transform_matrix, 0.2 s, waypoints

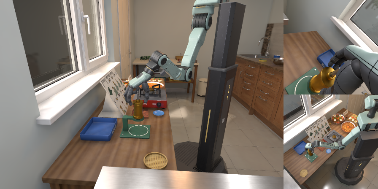R 84 649 199, 1 0 -100, 50 86 1, 67, tips 20 13 148, 31 99 150, 8 99 150, -13 48 78. Base. Camera -546 1249 561, 66 -66 -35, -71 -71 -1
matrix: -0.865 0.502 0.012 0.084 0.502 0.865 0.003 0.649 -0.009 0.009 -1.000 0.199; gripper: 0.067; thumb: 0.020 0.013 0.148; index: 0.031 0.099 0.150; middle: 0.008 0.099 0.150; ring: -0.013 0.048 0.078
base: 0.000 0.000 0.000

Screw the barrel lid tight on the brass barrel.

matrix: -0.978 0.207 0.001 0.084 0.207 0.978 0.010 0.650 0.001 0.010 -1.000 0.198; thumb: 0.019 0.012 0.148; index: 0.030 0.099 0.150; ring: -0.013 0.048 0.079
